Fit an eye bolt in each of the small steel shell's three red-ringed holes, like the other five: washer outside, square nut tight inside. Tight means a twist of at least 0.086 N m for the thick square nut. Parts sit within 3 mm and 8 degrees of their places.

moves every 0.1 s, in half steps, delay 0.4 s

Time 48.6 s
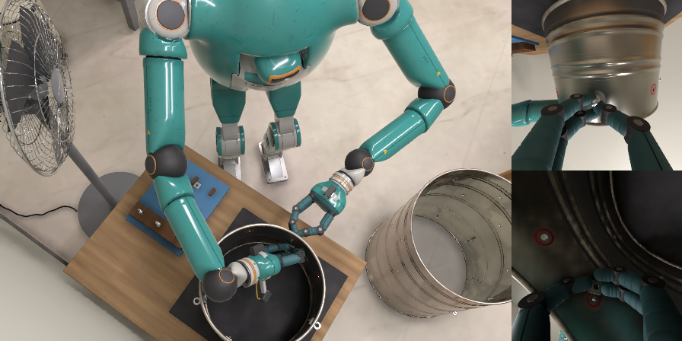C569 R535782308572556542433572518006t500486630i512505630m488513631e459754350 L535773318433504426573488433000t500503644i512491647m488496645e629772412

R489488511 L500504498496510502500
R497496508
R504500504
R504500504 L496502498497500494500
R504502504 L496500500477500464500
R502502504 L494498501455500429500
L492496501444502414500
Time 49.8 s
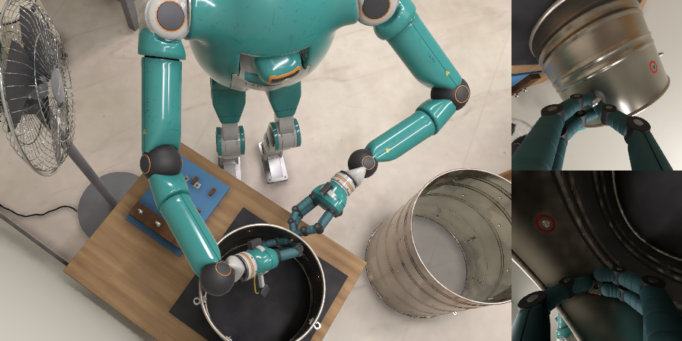C569 R534779311572555542434573517006t500486630i512505630m488513631e456756352 L534774319431512429549435442000t500503644i512491647m488496645e635756402

L494502501440502410500
L494502499440500410500
L494502499440500412500
R502502504 L496504500440502412500
Rt500503498m500497498 L498504500440502410500
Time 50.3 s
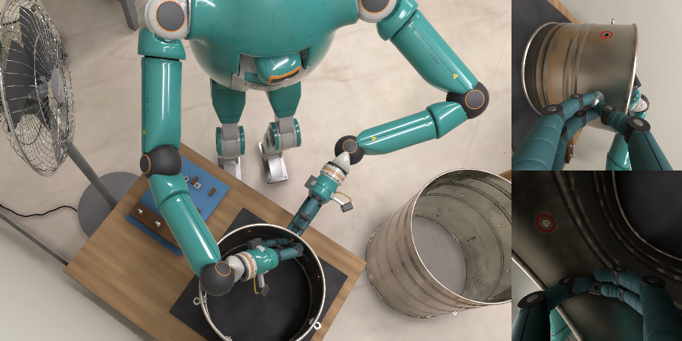C569 R534779311572555542434573517006t500486630i512505630m488513631e456756352 L533775320444521420485402485000t500503644i512491647m488496645e633743390

L498504498440500410500
L500504498438500410500
L500504498444500418500
L498500498465500448500e478492482
hold
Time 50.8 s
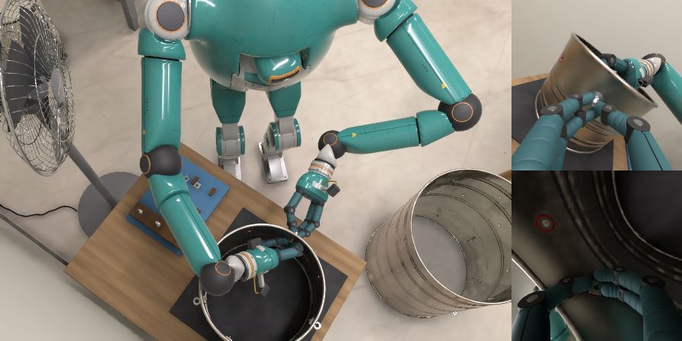C569 R534779311572555542434573517006t500486630i512505630m488513630e456757352 L532776320459511409416458533000t500502644i512490647m488496645e623738379

L498496500496500496500
hold
hold
L498496502
L500496502
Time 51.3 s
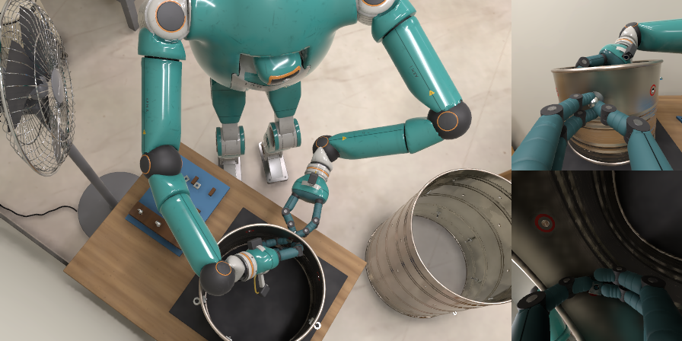C569 R534779311572555542434573517006t500486630i512505630m488513630e456757352 L533777319462499408408512538000t500502644i512490647m488496645e618737375

L502496504
hold
L502498504
L501498506
hold
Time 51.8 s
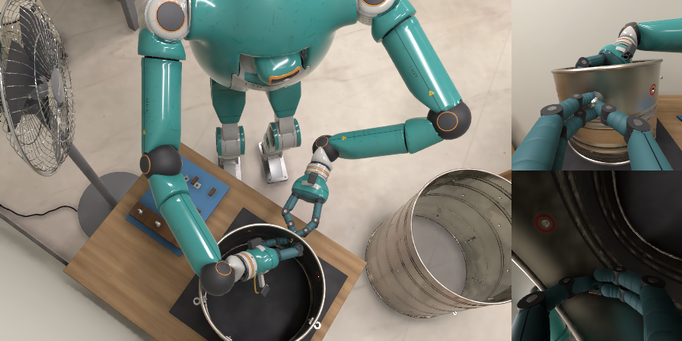C569 R534779311572555542434573517006t500486630i512505630m488513630e456757352 L533777319462499408408513538000t500502644i512490647m488496645e618737375

L502498504
hold
hold
L504498504
L503498506
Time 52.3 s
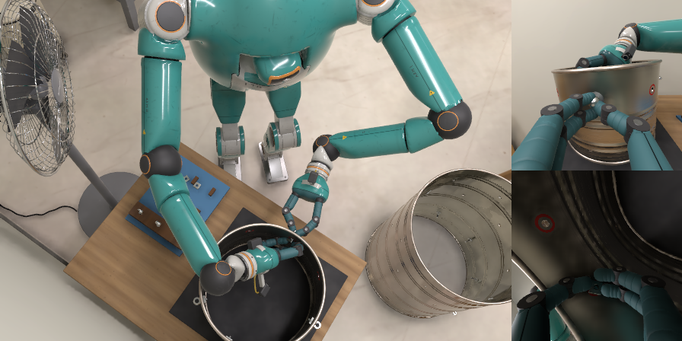C569 R534779311572555542434573517006t500485630i512505630m488513630e456757352 L533777320462499408408513538000t500502644i512490647m488496645e619737375

L503498506
Rm500498500
L504498504
hold
hold
hold
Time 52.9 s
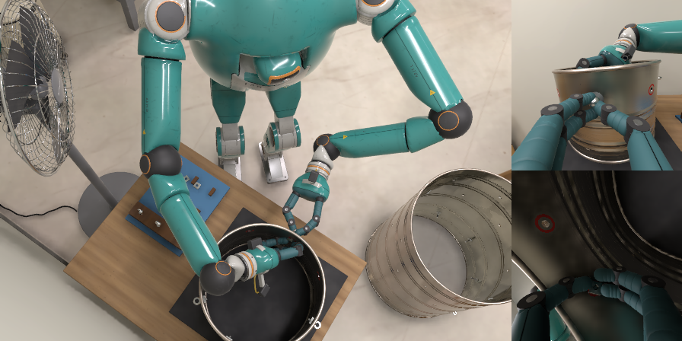C569 R534779311572555542434573517006t500485630i512505630m488512630e456757352 L533777320462499408408513538000t500503644i512491647m488496645e619737376

R502500502498496502500t500502499m500499500 Lt500495498i500506498m500503499
R502500504496492504500t500501500m500499500 Lt500501500i500501500m500501500
R502500504494490503500t500499500i500501500m500501500 Lt500502500i500499500m500498500
R504498504494490503500 L504498504503504506500t500503500i500497500m500497500
Rm500501500 L506500503519520534500t500503500i500496499m500496500
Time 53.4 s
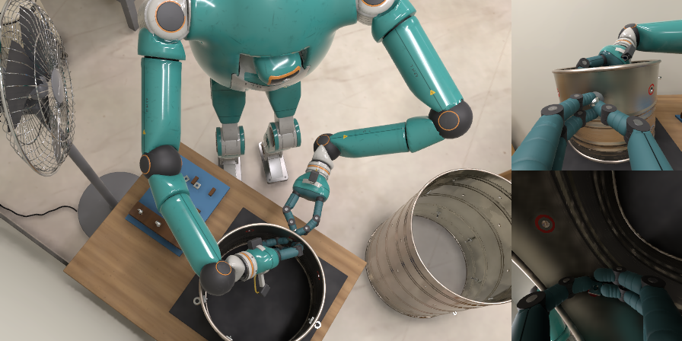C569 R534779311571556542433573516006t500485630i512505630m488512630e456756352 L533777321462499408408513538000t500503644i512491648m488496645e619737376

Rm500499500 L508500499536538564500t500509500i500493499m500491501e562492546
L508500501547532579500t500516500i500490499m500488501e557512554
Rt500498501 L504502502554514584500t500513500i500494499e534528542
Rm500499500 L498500504558504588500t500507501m500493501
L498498504558502588500
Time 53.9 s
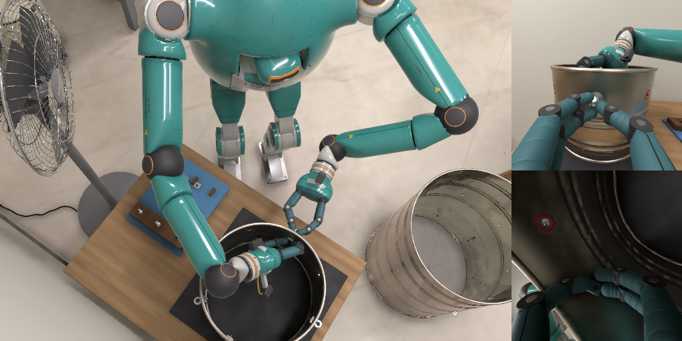C569 R533780312568559544431572510007t500485630i512506630m488513630e458754351 L534777321453499412412493547000t500507645i512487648m488493645e622736378

L500496502558500588500e510530525
Rt500498501 L500494502558500588500m500499500
L500494502558500588500
L500496502558500586500
L502496500558500588500e503534526
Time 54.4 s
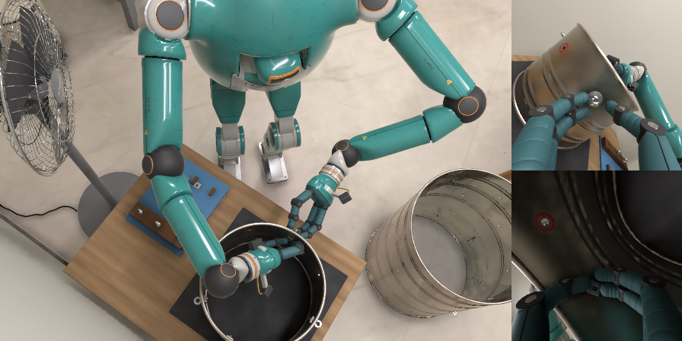C569 R533780312568559544431572510007t500485630i512506630m488512630e458754351 L534776321443500418463411525022t500520646i512480646m488481647e632744390

L502496500558498588500
R506498505 L502498498558498586500
Rt500498501 L504498498558500586500t500497500i500501500m500501500
L506498499558500588500t500494500i500504500m500505500
L504498498556500588500e493546535
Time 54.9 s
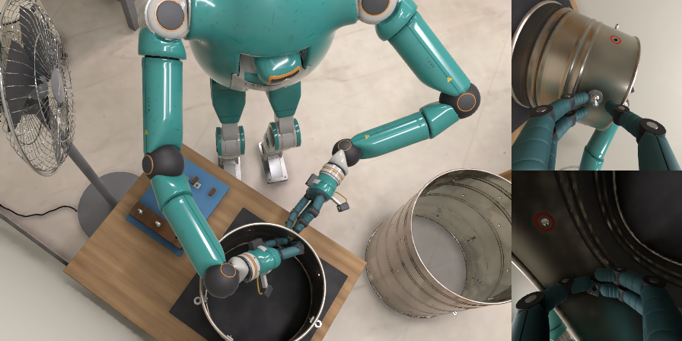C569 R533780312568559544431572510007t500485630i512506630m488512630e458754351 L534775321443500418534409477022t500520646i512480646m488481647e634752396

Rt500497502 L502500498540500562500t500494499i500504500m500505500
L502500500518500526500t500494500i500504500m500505500
Lt500495500i500504500m500505500
Lt500495500i500504500m500505500
L498500500482500474500t500495500i500505500m500505500
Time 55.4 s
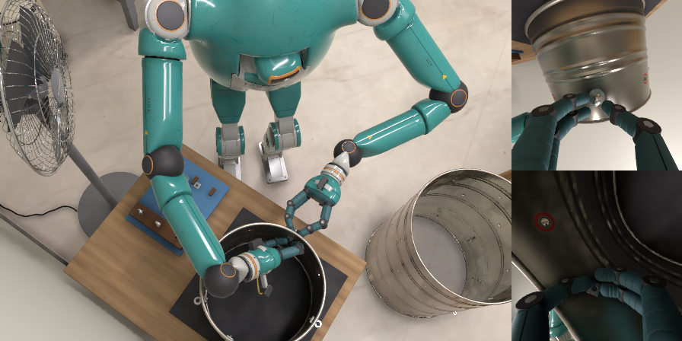C569 R533780312568559544431572510007t500484630i512506630m488512630e458754351 L535774321443500418581480444014t500515646i512483646m488485647e633763405

L496500500458500438500t500496500i500505500m500505500
L496500502444500418500t500497500i500505500m500505500
L496502502442500414500t500498499i500501500m500502500
L496502500442500412500t500488494i500509496m500508496
Rt500498501 L496502500442500412500t500478487i500516492m500514492e498454460
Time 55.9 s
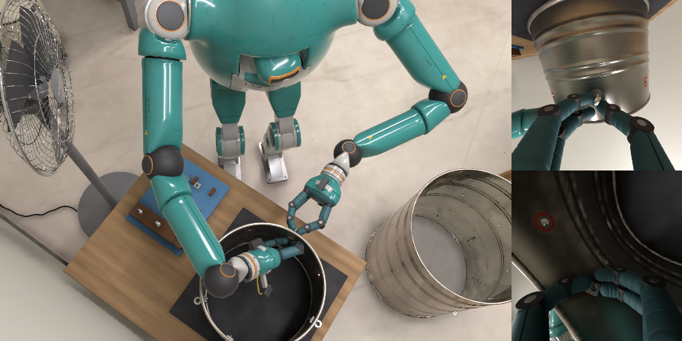C569 R533780312568559544431572510008t500484630i512506630m488512630e457754351 L535774321443500418579471446000t500508646i512489647m488492647e633763405

L498504500442500412500t500474484i500521489m500518490
L500502502442500414500t500480488i500518491m500513493
L500502502442500412500t500487493i500514494m500509496
L500504500442500412500t500491496i500510496m500504498e489462471
Rt500498500 L500502500442500412500
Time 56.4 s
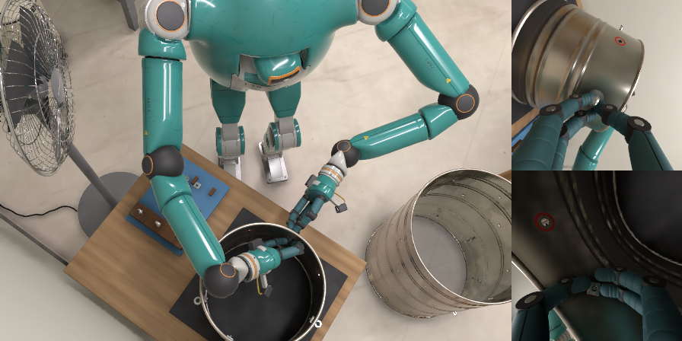C569 R533780312568558544431572510008t500484630i512506630m488512630e457755350 L533775321444500417517402489000t500502644i512490646m488498645e633750394

L502502498440500412500m500505497
L502504498442500412500t500489494i500512495m500508497
Rt500499501 L504502498442500414500t500486492i500514493m500510495e487466473
L504502498442500412500t500485491i500515493m500511495
L504502496444500414500t500490495i500511495m500507497
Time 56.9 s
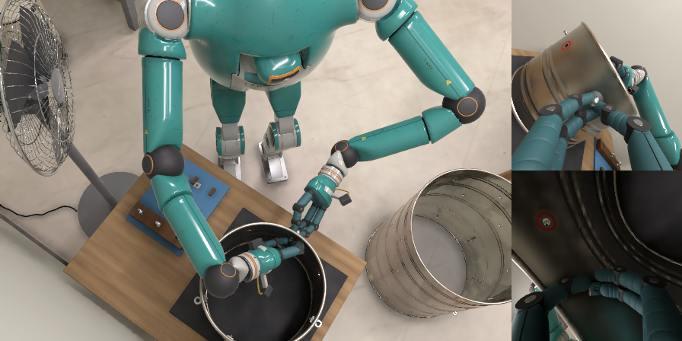C569 R533779312568559544431572510008t500484630i512506630m488512630e458754351 L534776321444500417448422535000t500503644i512490647m488497645e631743388

Rt500500501 L504500496460500440500t500488493i500513494m500508496
L502498498482500474500t500485491i500515493m500510495
Lt500488493i500513494m500508496
Rt500500501 Lt500490495i500511495m500506497
L502498500500500500500t500491495
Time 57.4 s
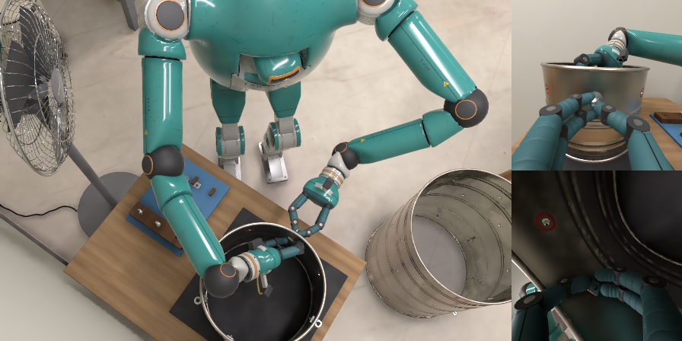C569 R533780312568558544431572510009t500483630i512506630m488512631e458754351 L534777320443500418418506556000t500502644i512490647m488497645e628734381

hold
Li500510496
hold
Lt500492496i500509497m500505498
Lt500497498i500504498m500502499
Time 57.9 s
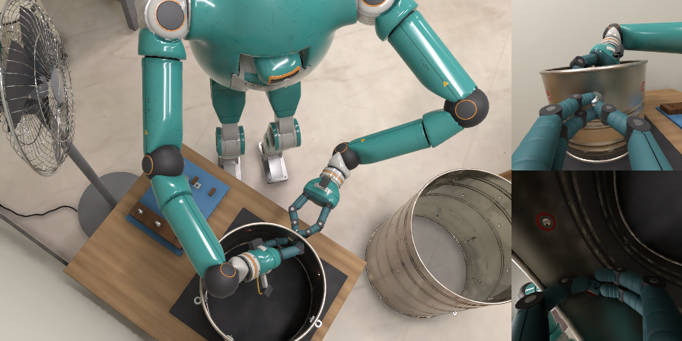C569 R533779312568558544431572510008t500484630i512506630m488512631e458754351 L534777320443500418418513556000t500503644i512490647m488497645e627733381

Lt500501500i500499500m500499500
Lt500502500i500498500m500498500
Lt500503500i500497500m500497500
Lt500504500i500496500m500496500
Lt500512501i500489500m500488501
Lt500514501m500487501
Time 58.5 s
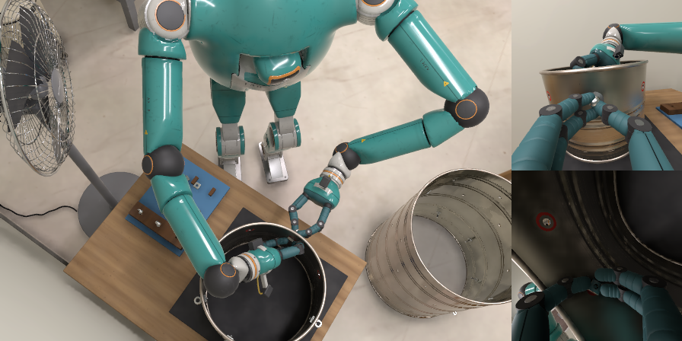C569 R533779312568558544431572510008t500484630i512506630m488512631e458754351 L535777320443500418418513556000t500504644i512489647m488496645e627733381

Rt500501500 Li500495500m500489501
Li500500499
hold
hold
Rt500499500 L500500502502500502500
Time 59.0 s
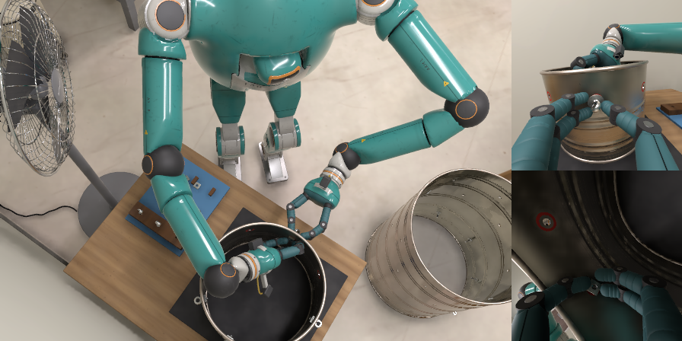C569 R533779312568558544431572510008t500484630i512506630m488512631e458754351 L535777320444500417418513556020t500518645i512479647m488484646e627733381

L500500504519500530500
L499502506542500564500e511522515
L499500508554500584500
L497496506558500586500
L498496504558500586500
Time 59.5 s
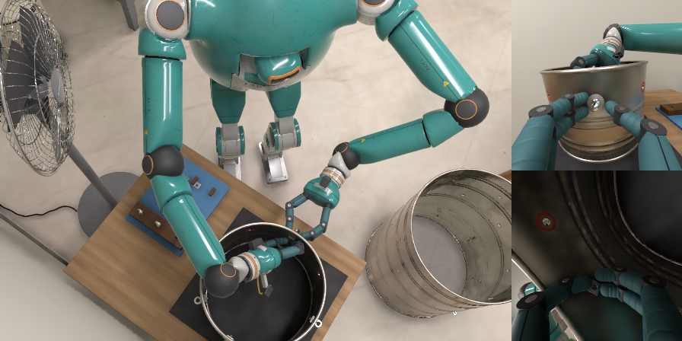C569 R534779312568559544431572510007t500485630i512506630m488512631e458754351 L534777320443500418418509556022t500520645i512480646m488481646e627733381

L498496504558500588500e512530523
L498496504558500588500
L500494504558500588500
L502494502558500588500
L502494500558500588500e507530527
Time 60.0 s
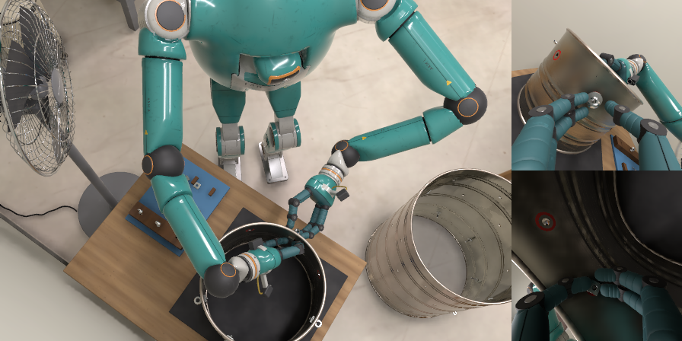C569 R533780312568559544431572510007t500484630i512506630m488512631e458754351 L534776321444500417451420534022t500520645i512480646m488481646e631742388

Rt500499501 L502494500558500588500
L504496500558500586500
L504498500558500588500
L504496498558498588500t500498500i500501500m500502500e499538534
L506498497558498588500t500496500i500504500m500504500
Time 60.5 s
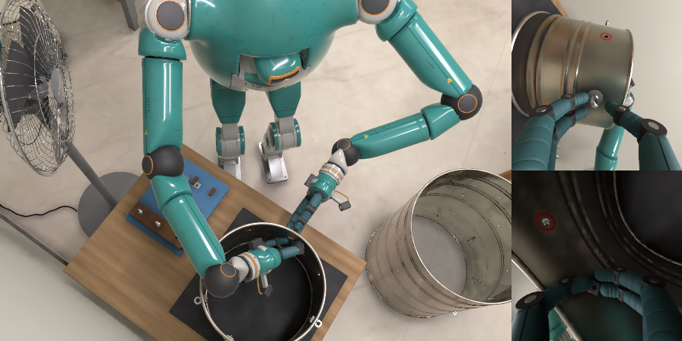C569 R534779312568559544431572510007t500485630i512506630m488512631e458754351 L534774322443500418528406481022t500520645i512480646m488481646e634751395

L506498497556500584500t500496500m500504500
Rt500498501 L504502500539500558500t500496500i500504500m500504500
L502500500514500523500t500496500i500504500m500504500
Lt500496500i500504500m500504500
L500498500498500498500t500496500i500504500m500504500
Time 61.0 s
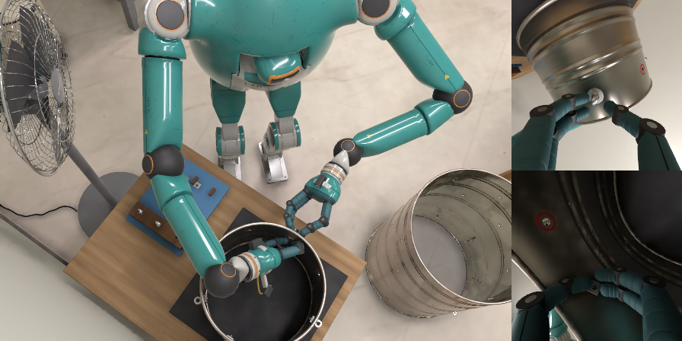C569 R534779312568559544431572510007t500485630i512506630m488512631e458754351 L535774321444500417578467447018t500518645i512482646m488483646e634759403

L498498500481500470500t500496500i500504500m500505500
L496498500456500435500t500496500i500504500m500505500e507460465
L496500500444500416500t500496500i500504500m500505500
L496500500442500412500t500496500i500504500m500505500
L496500502442500414500t500498499i500501499m500501499
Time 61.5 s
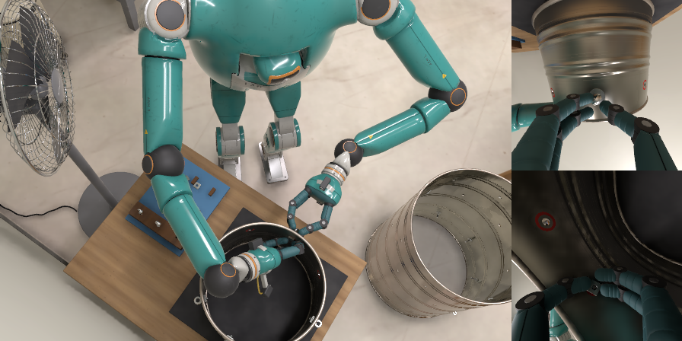C569 R533779312568559544431572510008t500484630i512506630m488512631e458754351 L535774321443500418580477445005t500511645i512488646m488489646e633762405

L496500502442500414500t500489494i500509496m500508496
L498502502442500412500t500480488i500517491m500514492e496458463
L498502502442500412500t500478486i500521489m500516491
L498504502442500412500t500487493i500517492m500509495
Rt500499501 L498504502440500412500t500495498i500514494m500504498
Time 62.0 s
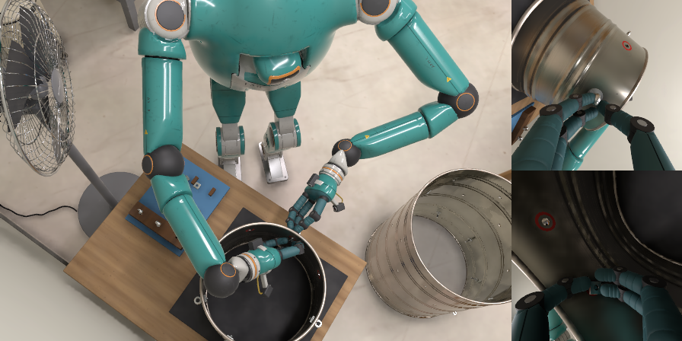C569 R533780312568559544431572510008t500484630i512506630m488512631e458754351 L534774321444499417539411474000t500508645i512490647m488495646e634753397

L498504502440500412500t500493497i500516493m500506498e487466473
L500504502442500412500t500491496
L502504500442500412500m500507497
L502504500442502412500t500488494i500518492m500509496e486468475
L502502498442502412500i500518491
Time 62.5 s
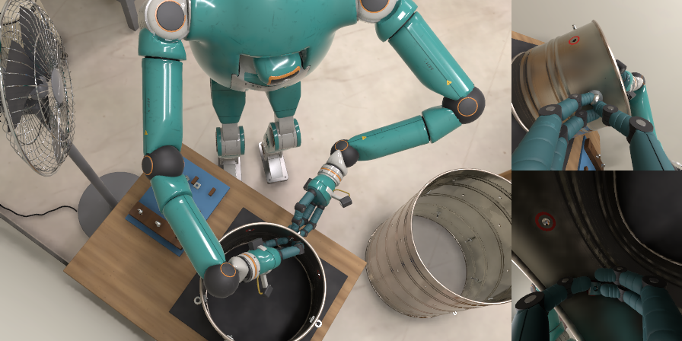C569 R533780312568558544431572510008t500484630i512506630m488512631e457755351 L533776321444500417460412527000t500504643i512489647m488498644e632744389

Rt500499501 L504502496444500416500t500491496i500515494m500507497
Rm500499499 L502502498461500442500t500497499i500506498m500503499
L500500502484500476500t500501500i500499500m500499500
L500500502t500502500i500497500m500498500
Lt500503500i500497500m500497500
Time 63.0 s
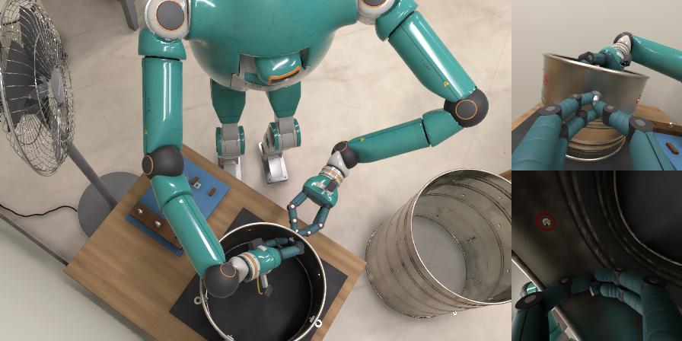C569 R533779312568558544431572510008t500484630i512506630m488512631e458754351 L534777321443500418418491556000t500504643i512490647m488499644e628735382

Lt500504500i500496500m500496500
Rt500500501 Lt500512501i500491500m500487501
Rt500500501 Lt500512501i500493499m500486501
Rt500501500 Li500497499m500488501
Lt500505501m500493501
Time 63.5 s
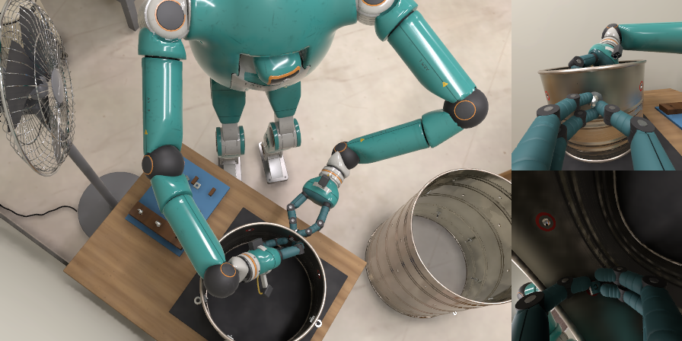C569 R533779312568559544431572510008t500484631i512506630m488512630e458754351 L534777321443500418418513556000t500507644i512486647m488496645e627733380

hold
hold
L502500500502500502500t500501500
Rt500500499 L502498500519500530500e504506504
Rm500500501 L500498502542500564500
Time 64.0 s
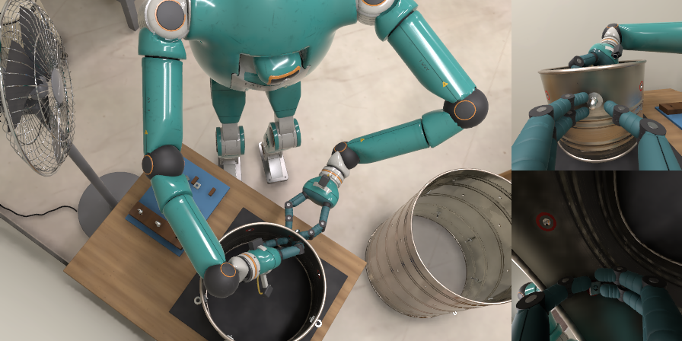C569 R534779312568558544431572510007t500484631i512506630m488511630e458754351 L534777321443500418418513556021t500520645i512480646m488481646e627733380

L498498504554500584500
L498498504558500586500
L500496504558500588500e514526523
L500494504558500588500
Rm500500499 L498494504558500588500
Rt500499501 L498496504558500588500
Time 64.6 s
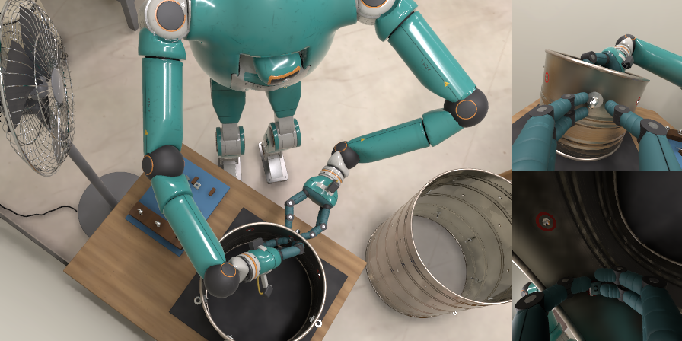C569 R534779312568558544431572510007t500484630i512506630m488511631e458754351 L534777321444500417422466553022t500520645i512480646m488481646e629737383

L500494502558500588500
L502494502558500588500e509528527
L504494500558500588500
L504494498558500588500
L504496498558500588500
